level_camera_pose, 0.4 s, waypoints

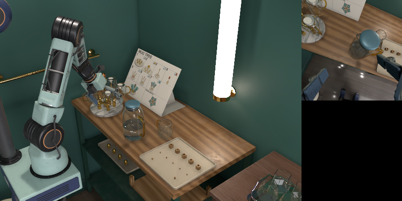R -221 857 1449, 37 89 27, 90 -27 -33, 136. Base. Camera 1894, -1 51 86, 100 2 0
R445714612537589527590473467136 B500500500

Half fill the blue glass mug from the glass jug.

R446721610549579536580442518136
